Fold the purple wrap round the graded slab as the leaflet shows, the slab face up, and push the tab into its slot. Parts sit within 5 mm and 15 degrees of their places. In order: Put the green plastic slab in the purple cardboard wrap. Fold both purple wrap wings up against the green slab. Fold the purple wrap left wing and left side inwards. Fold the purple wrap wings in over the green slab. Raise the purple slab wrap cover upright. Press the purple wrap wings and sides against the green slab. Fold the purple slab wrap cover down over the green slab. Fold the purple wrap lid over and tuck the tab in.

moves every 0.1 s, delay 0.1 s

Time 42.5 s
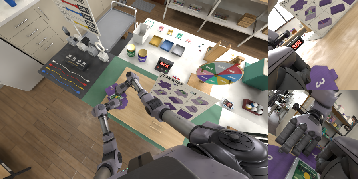C571 R462701307458587473427450454011t515517608i522542564m505543574r489540566l473537560e529635271 L467707286525595516419530449010t516482608i522458563m505457574r489460566l473462560e468651199

R503497502500500500500
R508495505501500498500
R512493507502500497500
R514491508502500497500 L501500500
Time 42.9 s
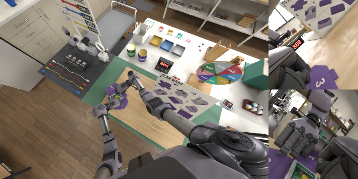C571 R464699309457586473428449454010t515518608i522542564m505543574r489540566l473537560e531635271 L467707286525595516419530449010t516482608i522458563m505457574r489460566l473462560e468651199

R517491510502500496500 L500494499
R519490512502500496500 L498486499
R516480511502500497500 L491474498502500497500
R511471508501500498500 L484466497502500496500
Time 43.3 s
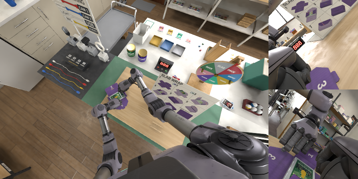C571 R472695313461589476425454453010t515518608i522542564m505543574r489540566l473537560e534638269 L467704286526595516420530449010t515482608i522458563m505457574r489460566l473462560e468651198

R505479503 L475464497503500495500
L472466499503501494500
R499499500 L481479499502501496500
hold
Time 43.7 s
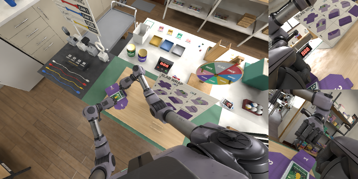C571 R475687315463590477424456452010t515518608i522542564m505543574r489540566l473537560e536639267 L458689285532593520422538451010t515482608i522458563m505457574r489460566l473462560e456652194

hold
hold
Ri500497504m500495502r500496503l501497502
Ri500498505m500499507r500500508l500500506
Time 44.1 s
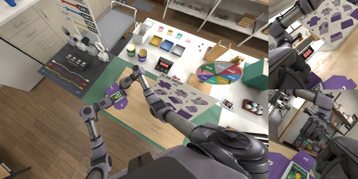C571 R475687315463590476424456452010t515518608i522542564m505543574r489540566l473537560e536639268 L456687285533592521422539451010t515483608i522458563m505457574r489460566l473462560e454652193

Ri500499507m500504511r500502510l500502509
Ri500502510m500505511r500503511l500502509
Ri500503510m500506511r500504511l499503509
Ri500504510m500507511r500505510l499504509
